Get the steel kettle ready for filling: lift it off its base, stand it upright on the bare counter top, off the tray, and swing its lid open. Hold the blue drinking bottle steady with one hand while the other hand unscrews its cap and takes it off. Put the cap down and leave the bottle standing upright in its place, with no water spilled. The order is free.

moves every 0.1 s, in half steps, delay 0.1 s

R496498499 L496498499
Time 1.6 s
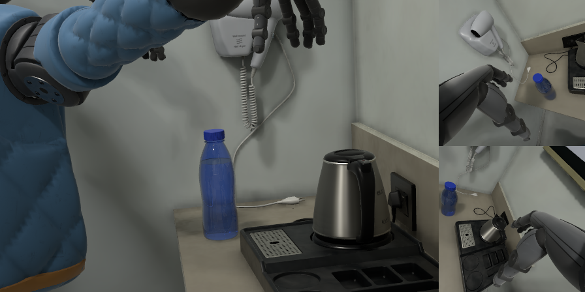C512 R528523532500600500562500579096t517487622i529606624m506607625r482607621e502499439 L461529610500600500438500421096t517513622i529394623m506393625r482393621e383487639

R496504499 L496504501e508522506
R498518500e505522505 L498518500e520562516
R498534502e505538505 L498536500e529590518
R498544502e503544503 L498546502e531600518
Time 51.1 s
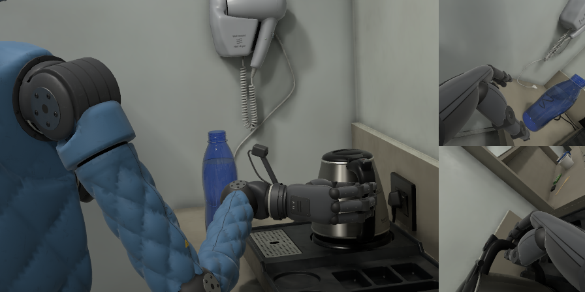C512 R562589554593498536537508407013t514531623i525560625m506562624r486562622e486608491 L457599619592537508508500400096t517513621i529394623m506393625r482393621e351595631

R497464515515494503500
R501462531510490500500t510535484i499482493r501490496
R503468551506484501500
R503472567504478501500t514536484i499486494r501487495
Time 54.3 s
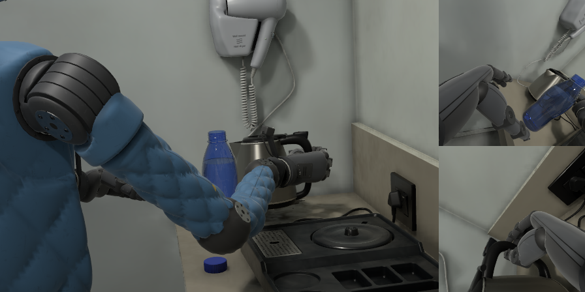C512 R548592648506499600599515495013t516531623i525559625m506563624r486564620e499594528 L456599619592537508508500400096t517513621i529394623m506393625r482393621e351595631

hold
hold
hold
R498494498501500506500
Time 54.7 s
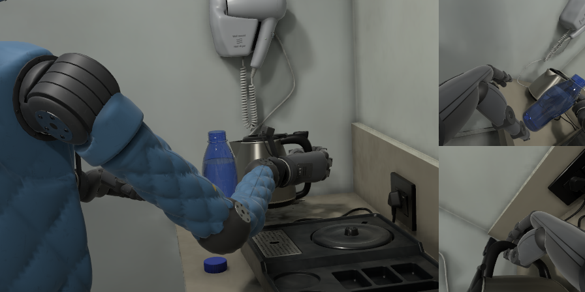C512 R548592648506499600599515495013t517531623i525559625m506563624r486564620e499594528 L456599619592537508508500400096t517513621i529394623m506393625r482393621e351595631

hold
hold
hold
hold
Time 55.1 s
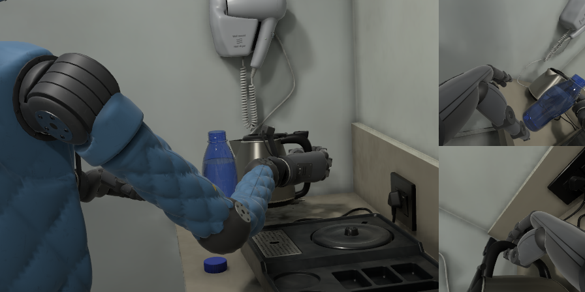C512 R548591648506498600599516495013t517531623i525559625m506563624r486564620e499594528 L456599619592537508508500400096t517513621i529394623m506393625r482393621e351595631

hold
hold
hold
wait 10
R497504497502500502500
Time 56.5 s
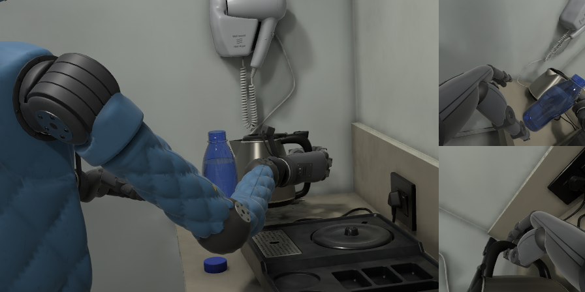C512 R548591648506498600599516495013t517531623i525559625m506563624r486564620e499594528 L456599619592537508508500400096t517513621i529394623m506393625r482393621e351595631

R494514493506500501500
R490522492511500502500
R488524492511500502500
R490524492509502502500e473514508
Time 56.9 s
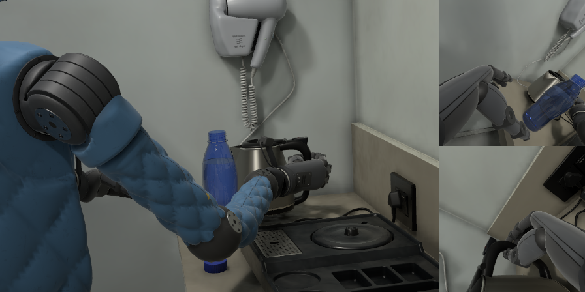C512 R546596647505493600599514496013t517531623i525559625m506563624r486564620e493598528 L456599619592537508508500400096t517513621i529394623m506393625r482393621e351595631

R494518493e485506505
R495512497503500503500e497500505
R498510498e503496505
R500506498e503496505
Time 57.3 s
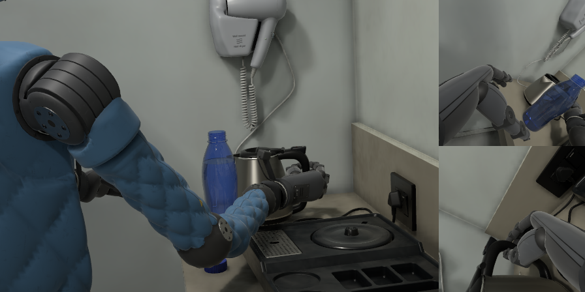C512 R546601646506490599599514495013t518531623i525560625m506563624r486564620e491599528 L456599619592537508508500400096t517513621i529394623m506393625r482393621e351595631

R500500498e501496506
Ri499483493m500489495r500494498e499498506
hold
hold
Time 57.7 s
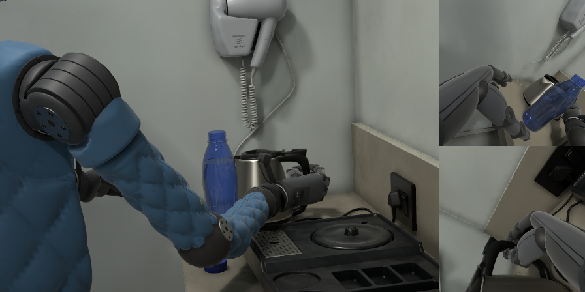C512 R546602646506490599599514495013t518531623i525560625m506563624r486564620e491599529 L456599619592537508508500400096t517513621i529394623m506393625r482393621e351595631

hold
hold
Rt512535483
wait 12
Rt511535484i499483494
hold
hold
hold
hold
R498496498500500502500t510533485i499484493
R498498498497500495500t505517495i499492498m500495498r500497499
R500498498494500491500t500499500i500501500m500500501r500501500
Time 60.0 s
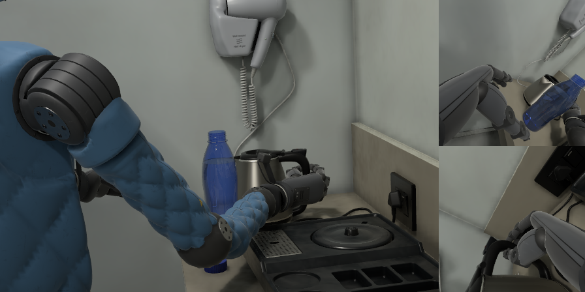C512 R546602646506491599599512495013t517532623i525560625m506563624r486564620e491600529 L456599619592537508508500400096t517513621i529394623m506393625r482393621e351595631

R500496498492500492500m500501500
R500496498490500490500t500499500i500501500m500502500r500503500
R498496492490500490500t501499500i500502500m500503500r500503500
R496496482492500490500t501497500i500503500m500504500r500504500
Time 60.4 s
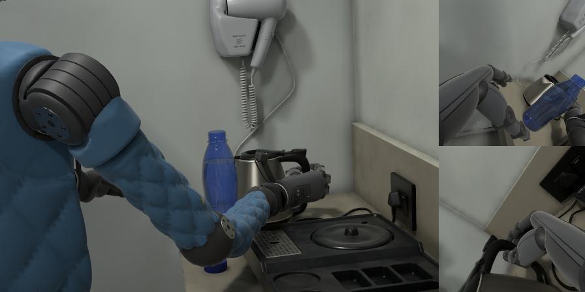C512 R546601645506498600600504495018t517529624i525563626m506565625r486566620e493599527 L456599619592537508508500400096t517513621i529394623m506393625r482393621e351595631

R497494468494500493500t500492500i501511499m500508500r499509501
R497490460497498495500t499488500i501514499m500513500r499513501
R496474464497492488500t499485500i502517500m500516500r498517501
R495452477496486480500t500487500i501512500m500513500r499513500
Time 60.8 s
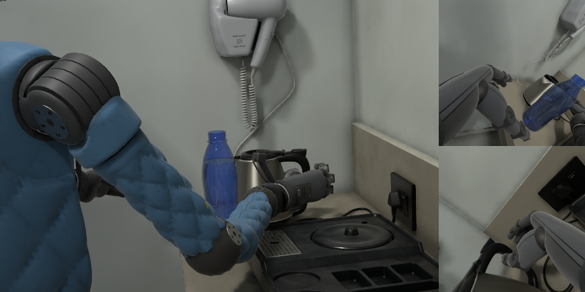C512 R545598638502501600600494498049t517515624i527580625m506581625r484583621e496600518 L456599619592537508508500400096t517513621i529394623m506393625r482393621e351595631

R489424498491480469500t500492500m500506500r499507500
R482406520487476460500r500501500
R467408536484480454500r500498500
R452418544481488453500
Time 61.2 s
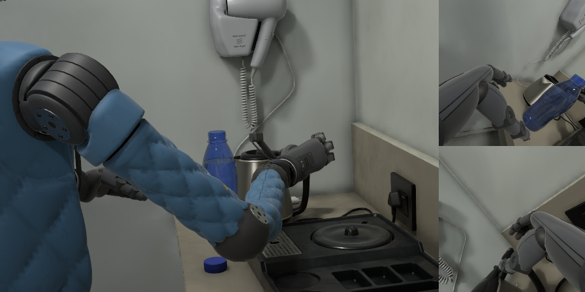C512 R539580643489514598592465515058t517509624i527584625m506584625r484585621e509589516 L457599619592537508508500400096t517513621i529394623m506393625r482393621e351595631

R444432541479494451500
R442442536478498448500
R445454527478496448500
R451462519476494448500
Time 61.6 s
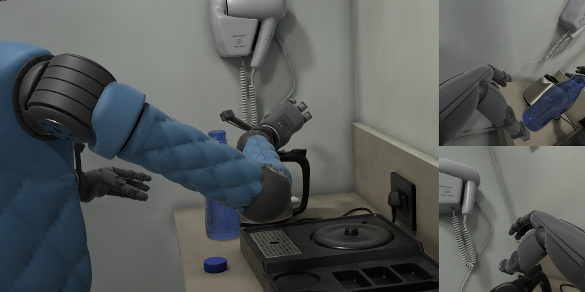C512 R529570650495531595575438524058t517509624i527584625m506584625r484585621e517577522 L456599619592537508508500400096t517513621i529394623m506393625r482393621e351595631

R458468512476490450500
R460472505478486450500
R465480500478484450500
R470486494479482451500
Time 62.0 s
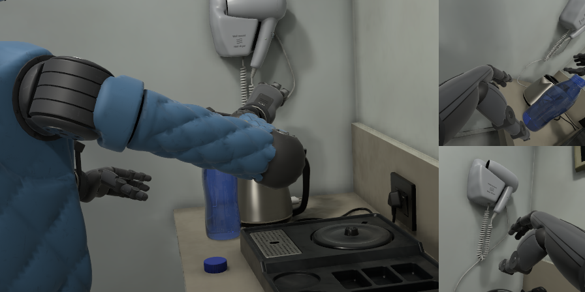C512 R520565652503550587539419545058t517509624i527584625m506584625r484585621e523564523 L456599619592537508508500400096t517513621i529394623m506393625r482393621e351595631

R474492492479478451500
R477498489479478451500
R477506491479476453500e515430503
R480514492479476453500e510418510
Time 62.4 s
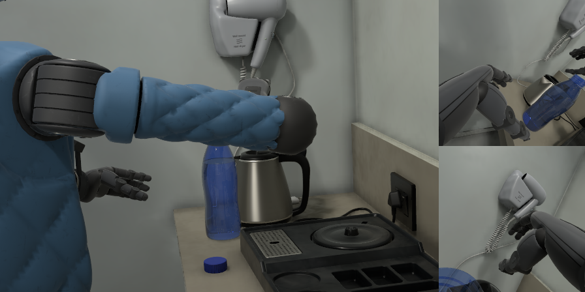C512 R515566650509559580504420559058t517509624i527584625m506584625r484585621e528549522 L456599619592537508508500400096t517513621i529394623m506393625r482393621e351595631

R487518495479478451500e504414518
R487520497477480452500e497418521
R487524497477480454500e490426529
R489524496477480454500e486432528
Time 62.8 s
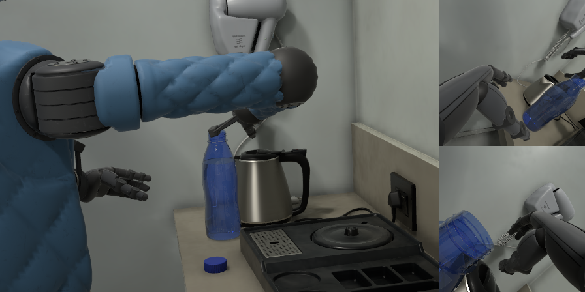C512 R513572649520567572466436569058t517509624i527584625m506584625r484585621e528531526 L456599619592537508508500400096t517513621i529394623m506393625r482393621e351595631

R489524496477482454500e481440533
R488518494480484457500e478440530
R492514494485488469500e481456525
R495508495489494480500e484472522
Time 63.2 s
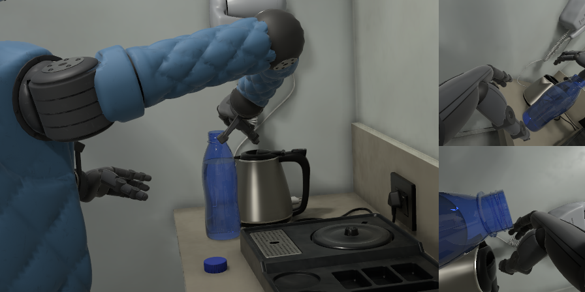C512 R512577648533568565441461571058t517509624i527584625m506584625r484585621e524519531 L456600619592537508508500400096t517513621i529394623m506393625r482393621e351595631

R497502497494498491500
hold
R498498498500500500500
hold
hold
